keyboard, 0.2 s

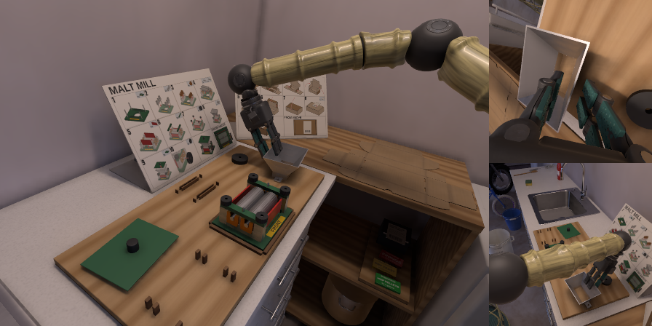R 117 367 742, 47 86 -20, -79 51 34, 34. Base. Camera 1363, 4 50 87, 100 -9 0

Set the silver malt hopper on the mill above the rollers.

> f1 s1
